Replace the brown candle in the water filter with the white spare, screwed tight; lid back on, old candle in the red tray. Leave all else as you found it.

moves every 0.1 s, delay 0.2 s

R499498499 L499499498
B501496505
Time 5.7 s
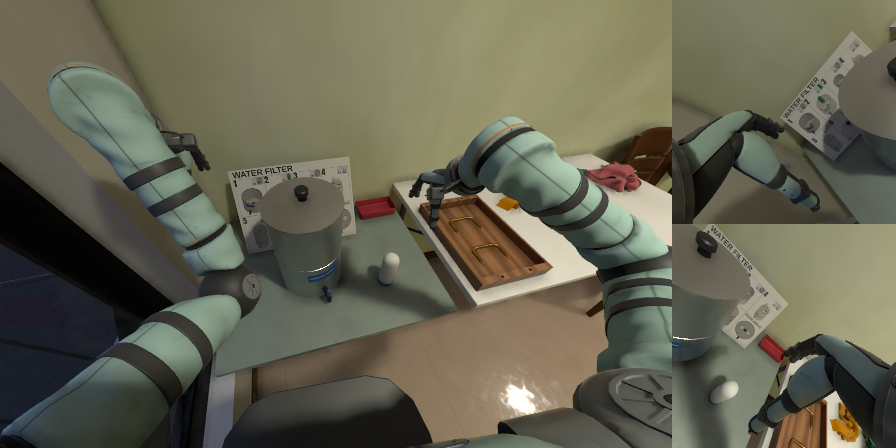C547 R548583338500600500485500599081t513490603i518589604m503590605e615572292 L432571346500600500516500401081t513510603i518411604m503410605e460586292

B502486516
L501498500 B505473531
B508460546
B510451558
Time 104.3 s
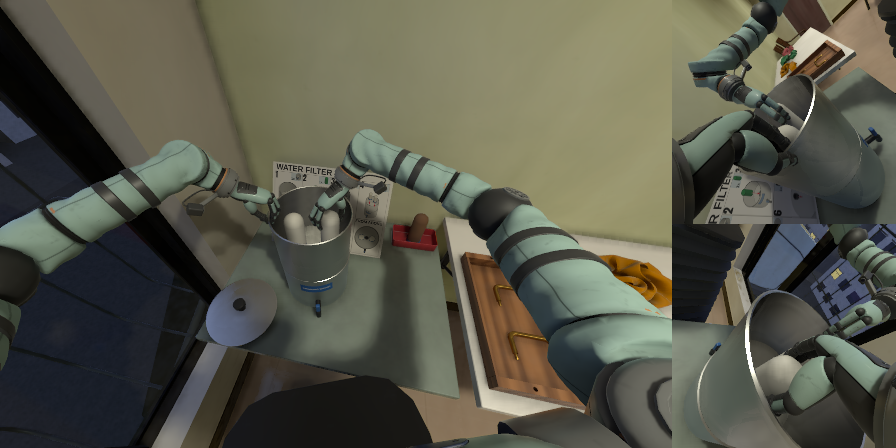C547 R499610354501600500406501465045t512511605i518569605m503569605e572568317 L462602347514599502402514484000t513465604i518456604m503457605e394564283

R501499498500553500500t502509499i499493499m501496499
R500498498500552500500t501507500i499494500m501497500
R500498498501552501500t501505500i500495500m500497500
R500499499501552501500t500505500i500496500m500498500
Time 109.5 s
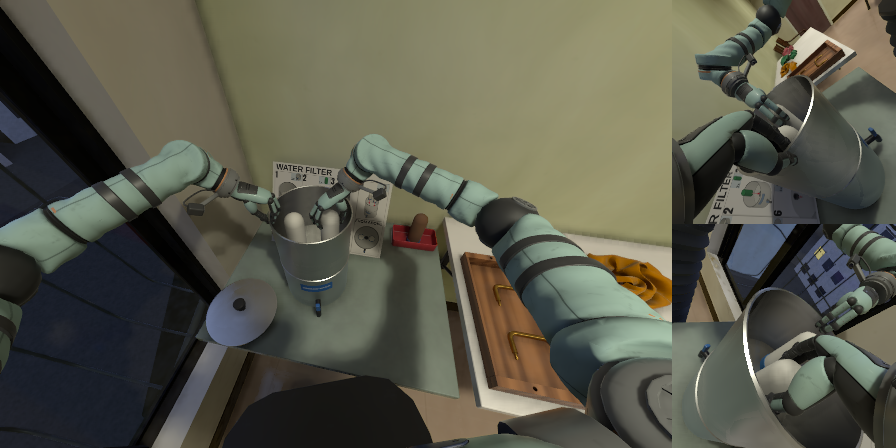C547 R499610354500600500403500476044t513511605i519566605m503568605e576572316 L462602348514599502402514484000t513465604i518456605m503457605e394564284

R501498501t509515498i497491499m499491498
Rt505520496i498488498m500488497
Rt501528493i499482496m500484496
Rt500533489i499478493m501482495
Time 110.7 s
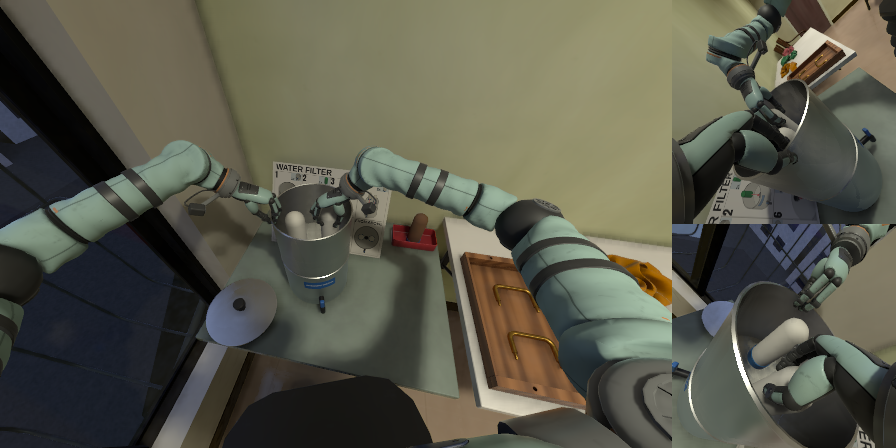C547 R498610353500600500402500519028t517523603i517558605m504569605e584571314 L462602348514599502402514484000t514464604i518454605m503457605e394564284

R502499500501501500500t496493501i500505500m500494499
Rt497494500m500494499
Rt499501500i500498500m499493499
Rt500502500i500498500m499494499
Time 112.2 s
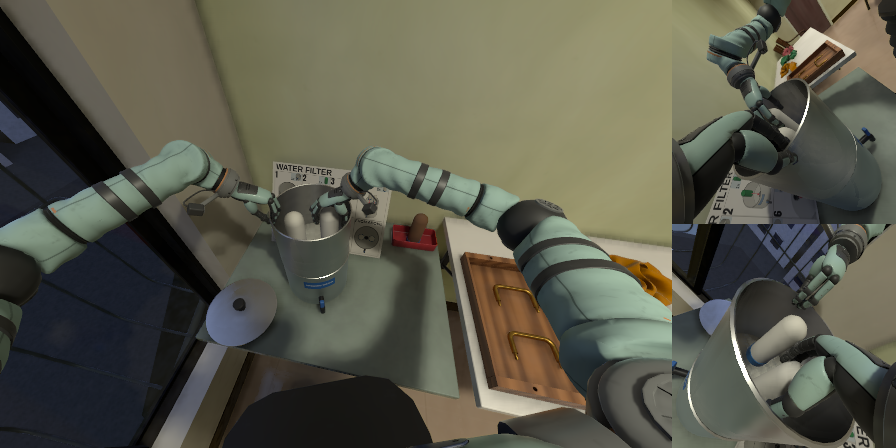C547 R499610354500600500402500520059t513504604i518575605m503576605e584571313 L462602347514599502402514484000t514464604i518454605m503457605e394564284

R500499500500507500500m500498500 Lt503464475i497528482
R500498501500512500500
R499498502500516500500m500498500
R500499503500518500500
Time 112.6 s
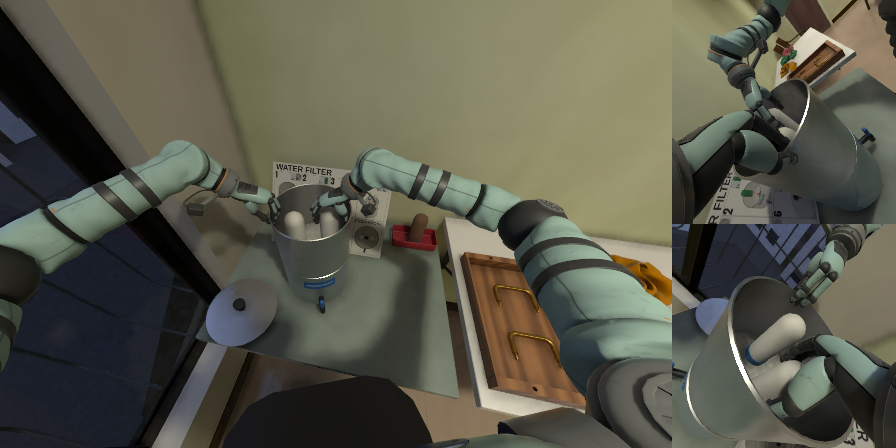C547 R499611354500600500403500525059t513504604i518575605m503576605e585571313 L462602347514599502402514484000t514464604i518454605m503457605e394564284

R500499502500518500500m500497500
R500498502500518500500
R500498503500518500500
R500499502500518499500
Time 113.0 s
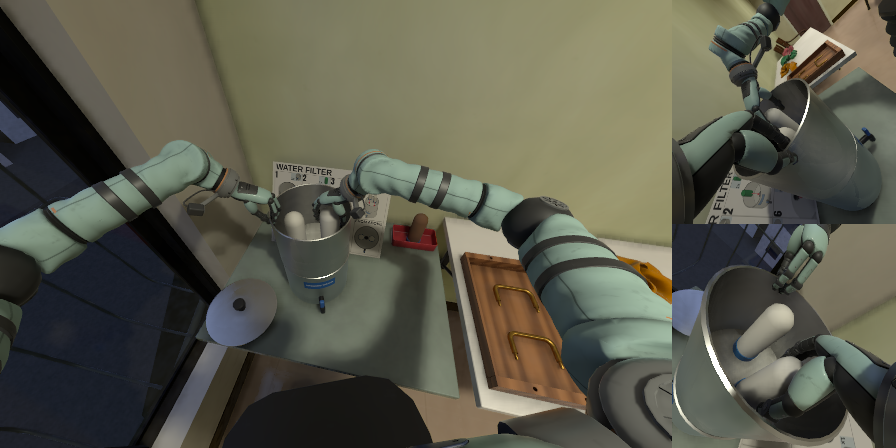C547 R499611356500600500413500549059t513504604i518575605m504576605e586569313 L462602347514599502402514484000t514464604i518455605m503457605e394564284

R499499501501516500500
R499498501501512500500m500501500
R500498500500507500500
hold
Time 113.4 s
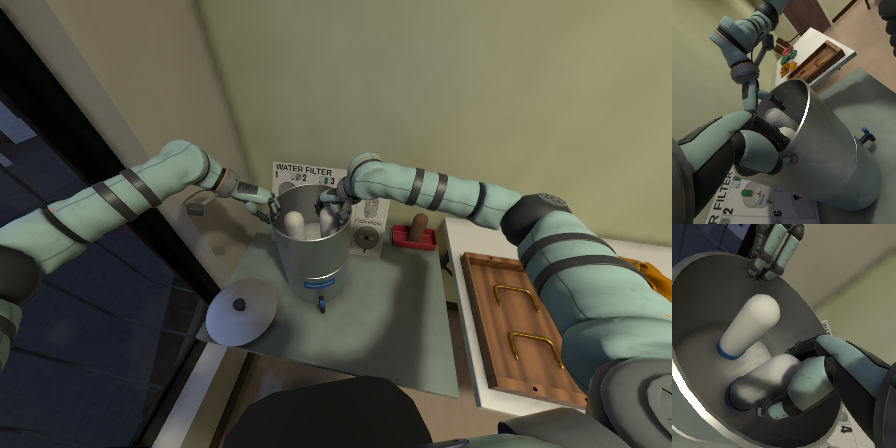C547 R499611357500600500428500570058t513504604i518575605m504574605e585568314 L462602347514599502402514484000t514464604i518455605m503457605e394564284

hold
R499499499500501500500t500503500i500496500m500497500
Rt500509500i500490500m500491500
R499498498500501499500t500501500i500498500m500497500
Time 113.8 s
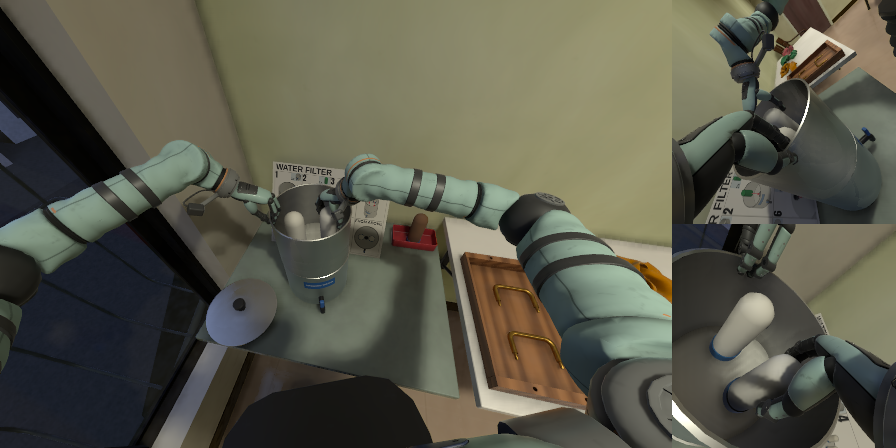C547 R499611358500600500433500574058t513504604i518575605m504575605e584568314 L462602347514599502402514484000t514464604i518455605m503457605e394564284

R499498498500502499500t500513499i499492500m500496499
R499499498500503500500t502528494i499482497m500493498
R500498498500503500500t504544485i499471493m500486497
R500498498500505500500t505545483i499469492m500486497
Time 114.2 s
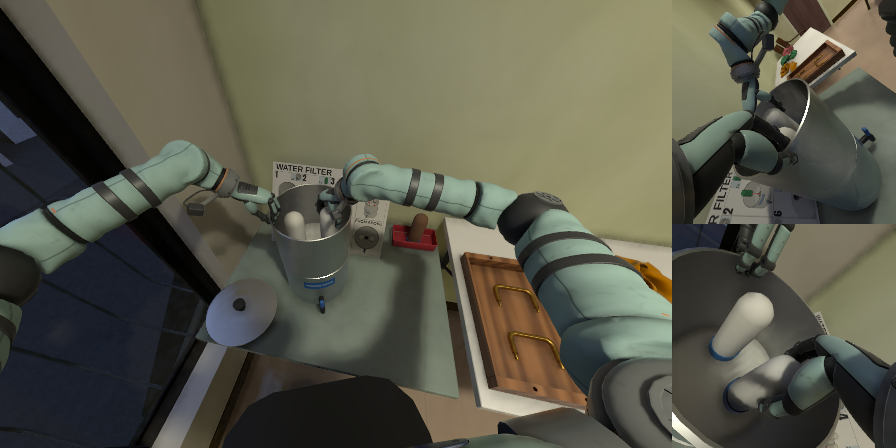C547 R498611358500600500435500576049t513509605i518570605m504570605e583568315 L462602347514599502402514484000t514464604i518455605m503457605e394564284

R500498499500507500500t506546481i499466490m501482496
R500498499500510500500i499466489
R500498499501513500500t509546480
R500498499501514500500t510543483i498470491m500484496
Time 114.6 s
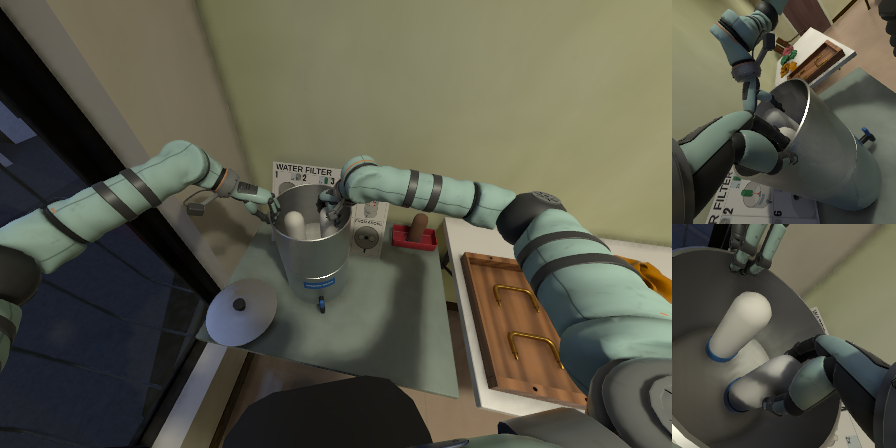C547 R498611357500600500441500580044t509512604i518569605m503568605e583568315 L462602347514599502402514484000t514464604i518455605m503457605e394564284

R501498500500514500500t512537488i498474494m499486497e493496503
R501498500500513500500t514530492i497479496m499489498
R501498500500512500500t516524495i497484497m499492498
R501498500500509500500t517518497i495489498m499494499
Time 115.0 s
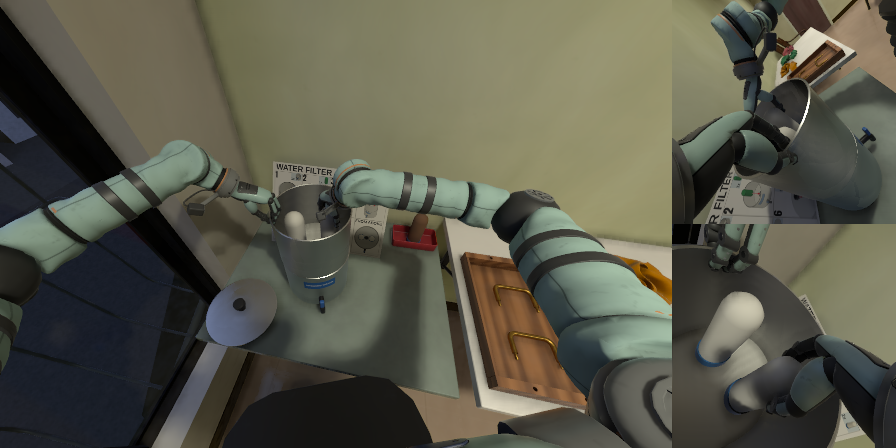C547 R498611357500600500457500590043t504512604i520567605m504568605e581567316 L462602348514599502402514484000t514464604i518455605m503457605e394564284

Rt515514499i495492499m499496499
R501498499t514515499i496491499
Rt514524496i498485498m500495499
R499498498500502499500t513538488i498475494m500490498
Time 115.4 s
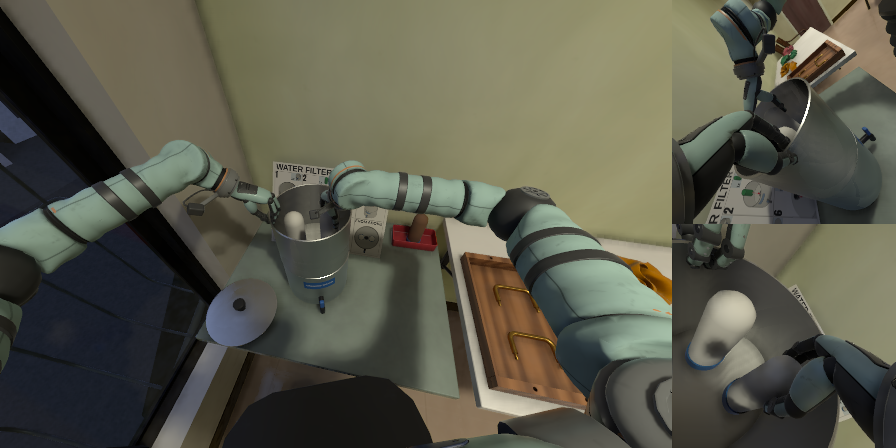C547 R499611358500600500467500594045t508510604i519568605m503567605e579567316 L462602348514599502402514484000t514464604i518455605m503457605e394564283

R499498498500508500500t513548479i499467489m501485496
R499498499500514500500t513548479
R499498499500516500500t514549478i497466488m501485496
R498498498500517500500t515546480i494468489m500486496
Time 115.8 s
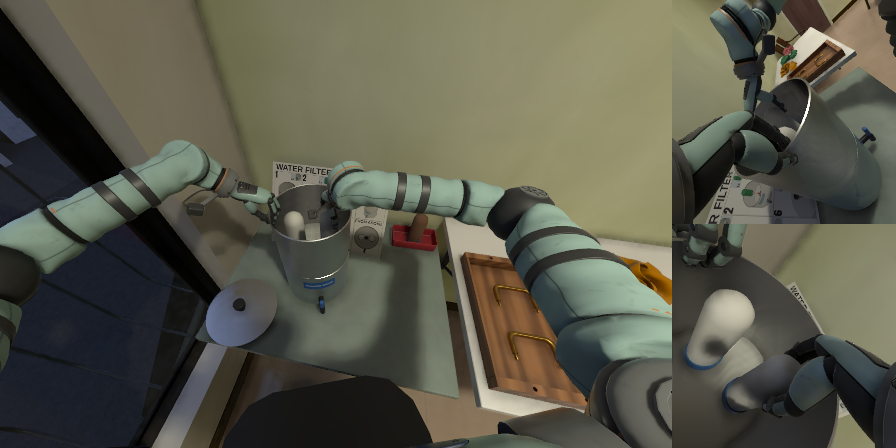C547 R499611357500600500471500596043t509511604i519568605m503566605e578567316 L461602347513599502402514484000t514464604i518455605m503457605e394564283

R498498498500517500500t518540485i493472492m499488497
R499498499500515500500t522534490i494477494m499490498
R499498499500510500500t520526495i495482497m500494499
Rt516517498i497489498m500499500
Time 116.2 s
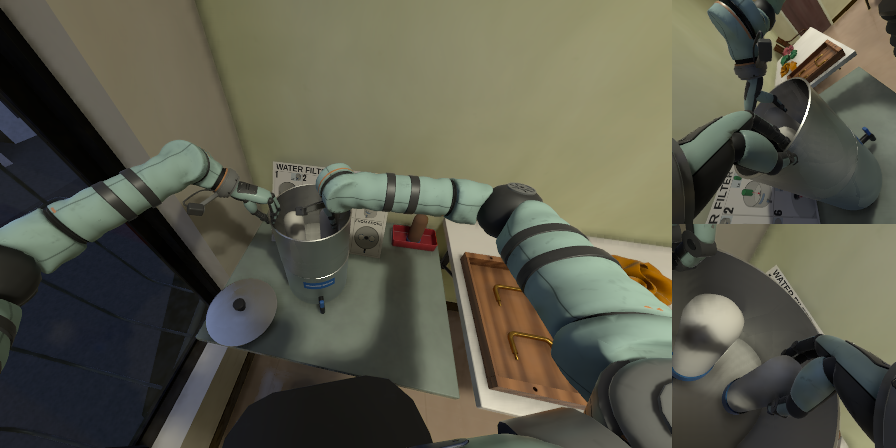C547 R499611358500600500493500600041t503512604i521566605m503565605e574566318 L461602348513599502402514484000t514465604i518455605m503457605e394564283

Rt515513499i498491499m500501500
Rt512509499i500493499
Rt509506500i500495500
Rt503502500i500498500
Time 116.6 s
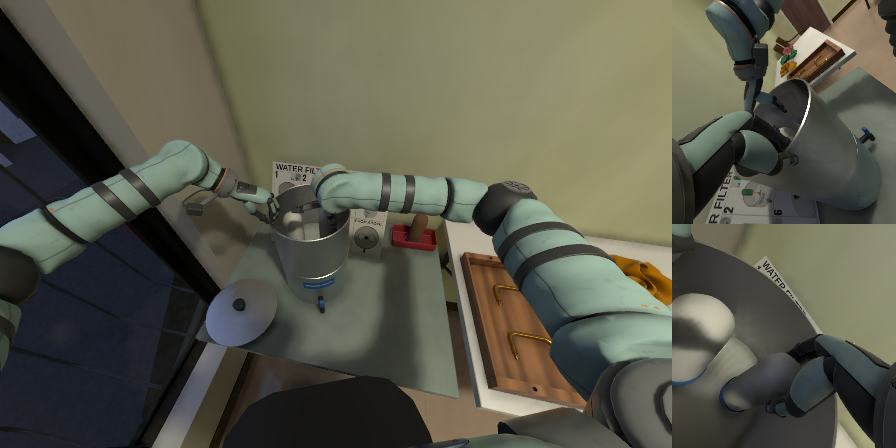C547 R499611358500600500501500600041t505512604i517567605m503564605e572565318 L461602348513599502402513484000t514465604i518456605m503458605e394564283

Rt500500501i499500500
Rt500499500i499501500m500501500
Rt501499500i500501500m500502500
Rt502498500i500502500m500502500
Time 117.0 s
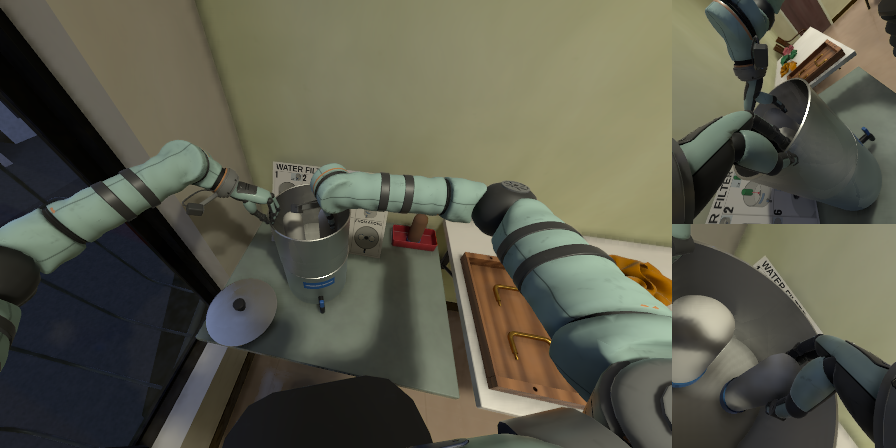C547 R499611358500600500502500600044t504510604i517568605m503565605e572565318 L461602347513599502402514484000t514465604i518456605m503458605e394564283

Rt503494500i500505500m500506500
Rt506489500i501512500m501511500
Rt506492500i501509500
Rt505497501i501504500m501505501
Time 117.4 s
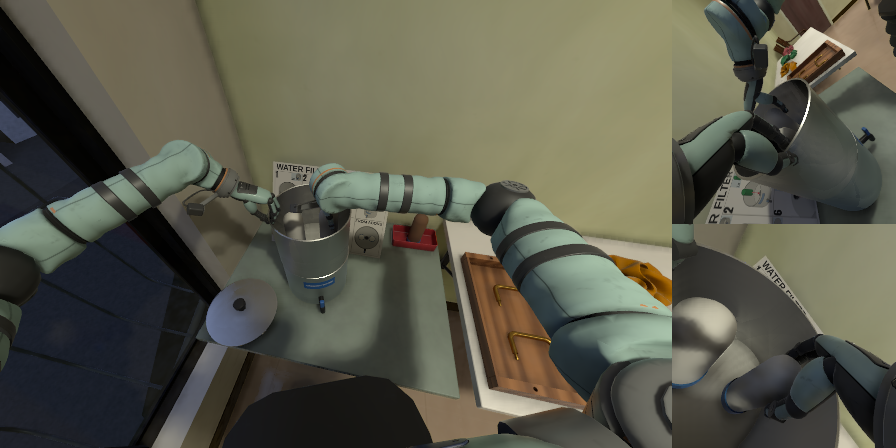C547 R498611358500600500502500600050t505507604i517571605m502568605e572565318 L462602347514599502402514484000t514465604i518456605m503458605e394564283

Ri500498500 Lt502462474i497527482
Rt502502501i500497500
Rt501501500 Lt501470483i498521488m501513492
Lt500489496i499508497m500505498
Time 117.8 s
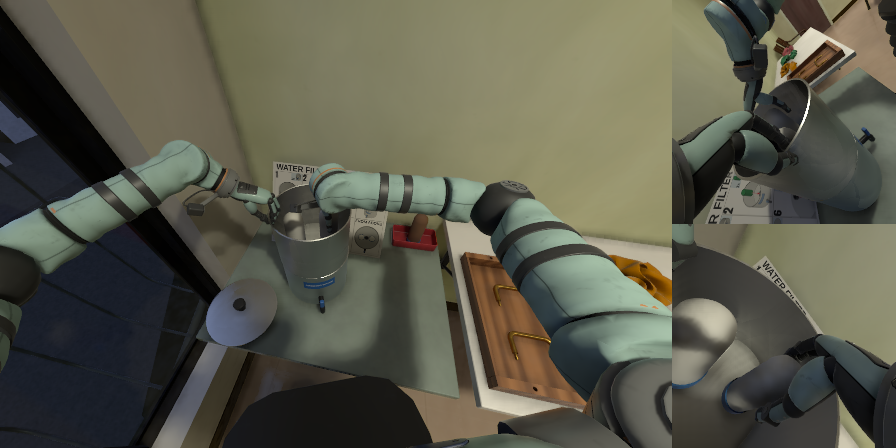C547 R498611358500600500502500600065t511500605i517578606m504577606e572565318 L462602347514599502402514484000t514465604i518456605m503458605e394564284

Lt500501500i500499500m500499500
R500499498500498500500 Lt500501500i501499500
R499498498500497500500m500500499 L500497499t500501499i501498499m500498499
R500495499500497500500 L499493498t500502499i500498499m500498499
R500491499500497500500 L498488498t500505500i500495500m500493500
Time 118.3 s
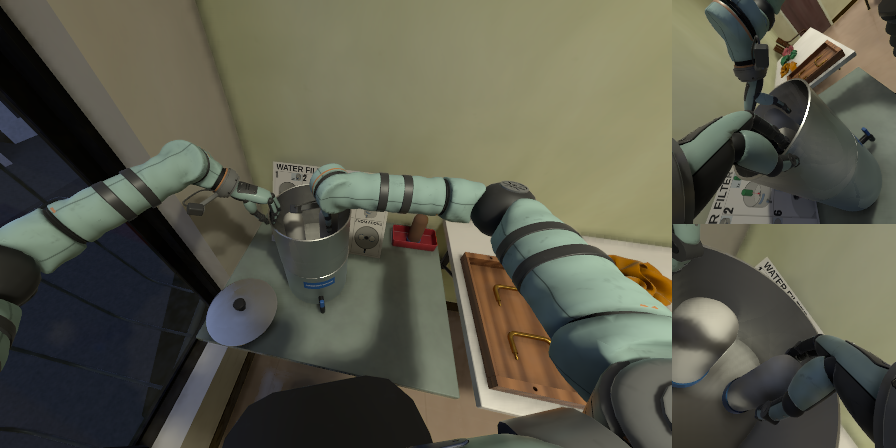C547 R498611358500600500500500600063t512501604i517577605m504577606e572566318 L462602347514599502402514484001t514468604i518453605m503456605e394564284

R499482498 L495481497t499511500i500488500m500486499
R500473498 L492476495500499500500t499504500i500493500m500493500
R500465499 L486477489499497500500t499507500i500492500m500493500
R500460499 L479482484499494501500t500509501i500491501m500492501
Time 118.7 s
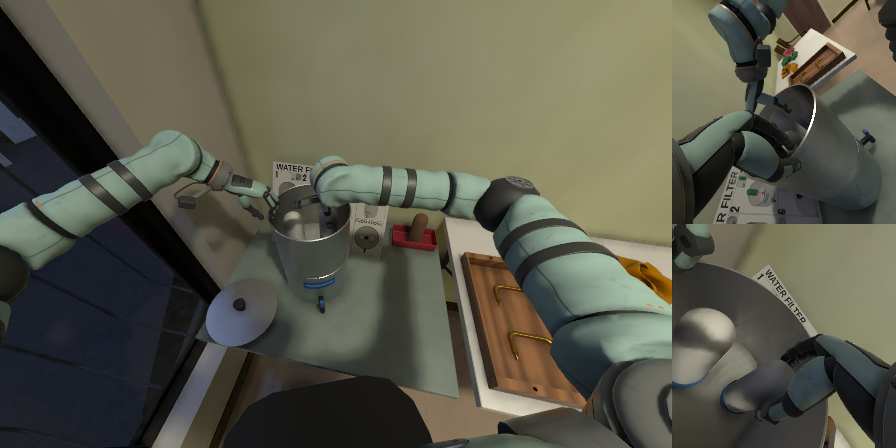C547 R498605357500600500497500600063t512501604i517577605m504577605e572563318 L460596347514599502402514484016t513474604i518445605m503446605e393562283

R500466498 L473493479499490501500t500515501i500487501m500487501
R500476498 L470506476498487502500t500514500i500489500m500487500
R500487499 L474523478497486502500
L480535483498486502500
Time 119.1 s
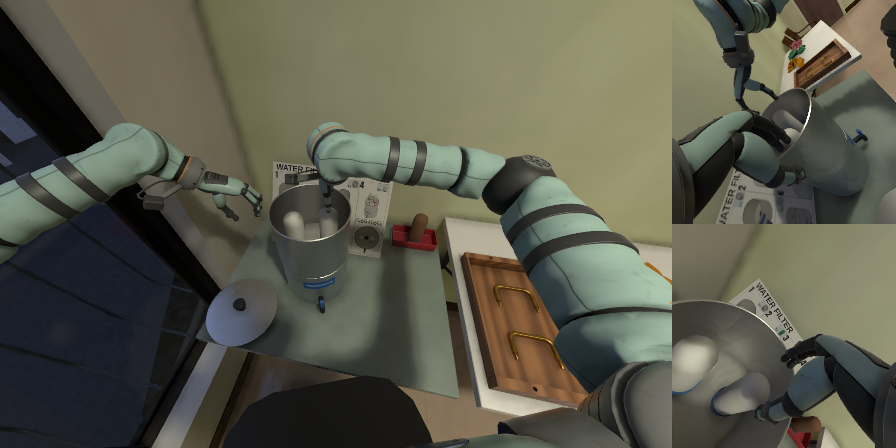C547 R498591357500600500497500600063t512501604i517577605m504577605e572555320 L450591340512599503405512472039t513485605i518433606m503435606e384557275

L485543488498486502500
L488547490498486502500e493512485
R502499499 L490547490498486503500
L489547489499485503500
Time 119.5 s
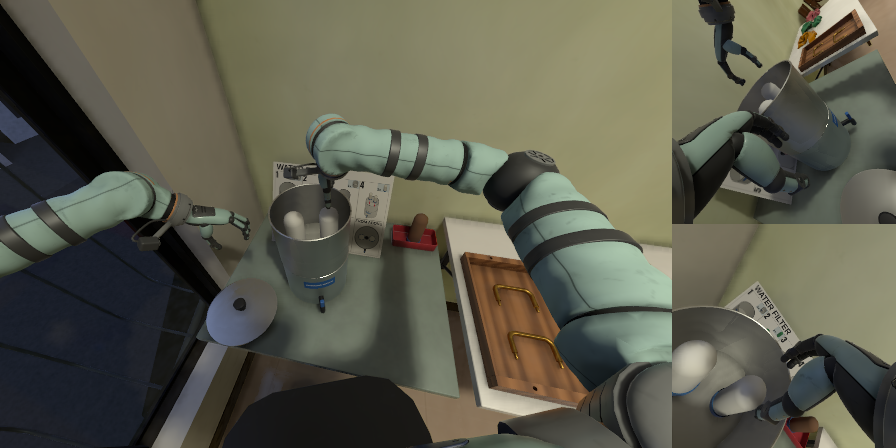C547 R498589358500600500497500600063t512501604i517577605m504577605e572553320 L441608333509600501413508451050t513492604i518429605m503429605e377560263

L489547489499485502500
L489547489499486502500
L489548490499486503500
L490548491500485503500
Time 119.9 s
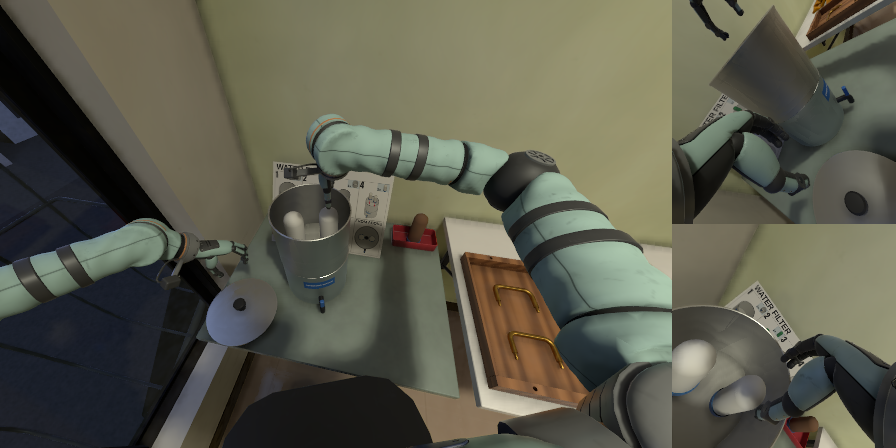C547 R498589358500600500497500600063t512501604i517577605m504577605e572553320 L435630329505600500426504433051t513492604i518429605m503429605e375566258

L492546492500486503500
L493542493500487503500
L495531495500490502500
L497519497500494501500
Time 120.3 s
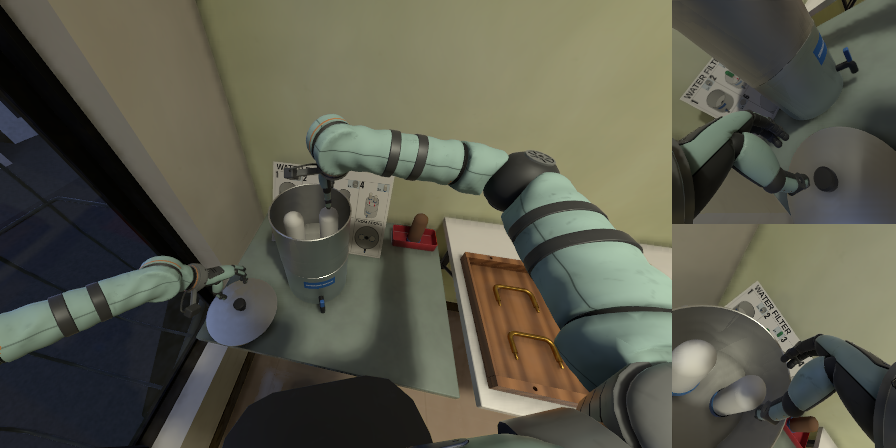C547 R498590358500600500497500600063t512501604i517577605m504577605e572553320 L431651325502600500442501419051t513492604i518429605m503429605e376577253

L499508498
L501501499
hold
L501498499
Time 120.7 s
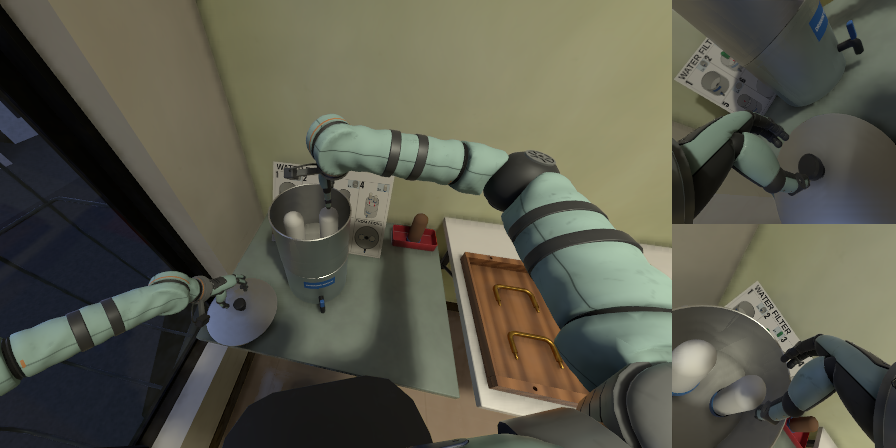C547 R498589358500600500497500600063t512501604i517577605m504577605e572553320 L429659324501600500448500414051t513492604i518429605m503429605e378584251

hold
hold
hold
L501498500
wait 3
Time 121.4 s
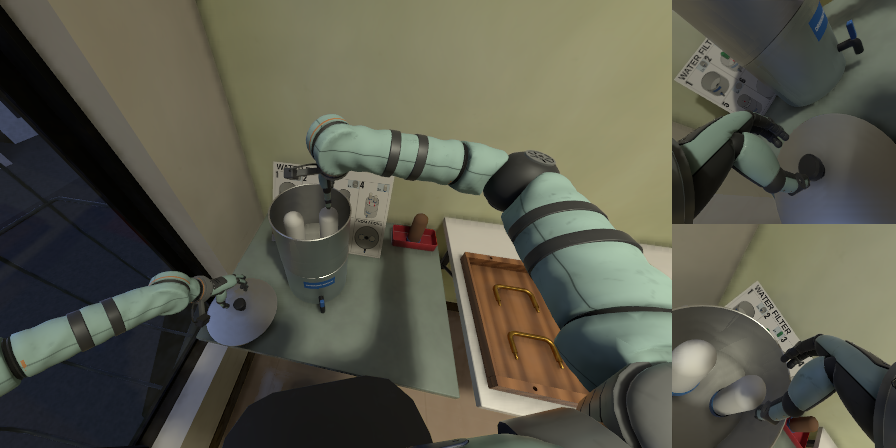C547 R498589358500600500497500600063t512501604i517577605m504577605e572553320 L430659325500600500448500415051t513492604i518429605m503429605e378584251

L501502499
L500507499
L499514498
L499518498t500496500i499503500m500503500
L500517499t500490500i499509500m500508500
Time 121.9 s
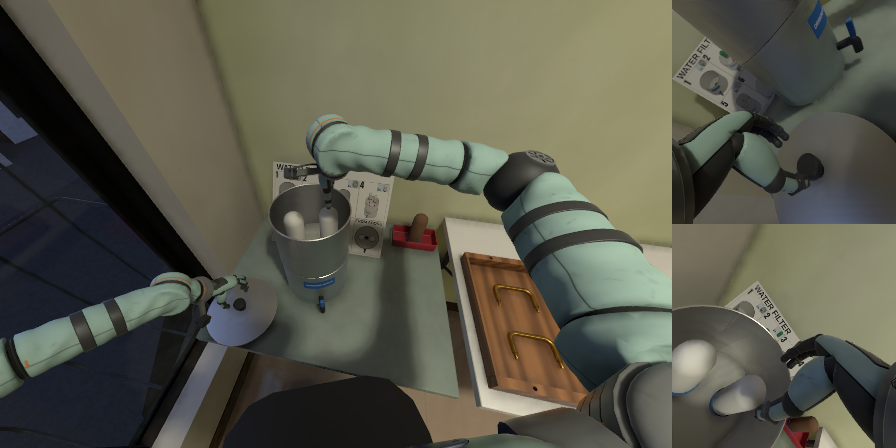C547 R498589358500600500497500600063t512501604i517577605m504577605e572553320 L429661325500600500448500415051t513492604i518429605m503429605e378585251

L500514499t500487500i500513500m500512500
L500510499t500496500i500506500m500506500
L501505499t501489498i500506499m500503499
L501502499t502473492i499516496m501506498
